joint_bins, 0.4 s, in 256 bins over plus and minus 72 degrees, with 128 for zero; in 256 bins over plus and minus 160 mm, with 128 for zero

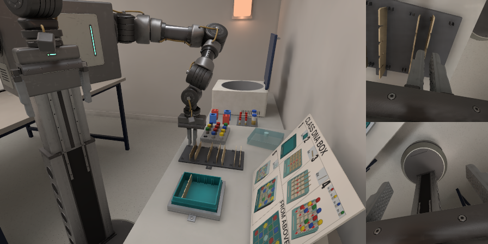R joints 139 19 -125 134 -47 22 -156, 380 -161 1242, 0 0 -100, -8 -100 0, 110. L joints 82 48 -123 120 -58 -23 -89, 370 324 934, 0 0 -100, -91 -41 0, 10. Torso joints 907. Base. Camera 895 -341 1391, -60 70 -39, 76 65 -3

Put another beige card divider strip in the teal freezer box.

128 128 128 128 128 128 128 255 124 130 128 124 132 126 122 23 128 128 128 128
